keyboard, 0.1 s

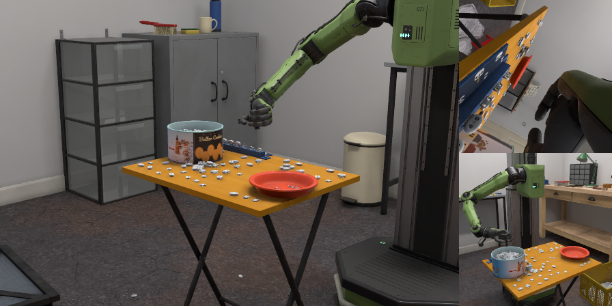R 49 348 1782, -71 11 -70, 70 0 -71, 4, tips 17 33 106, 18 61 108, 6 43 74, -10 41 66. Base. Camera 444, 0 24 97, 100 -1 0

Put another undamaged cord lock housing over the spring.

> d1 r3 x1
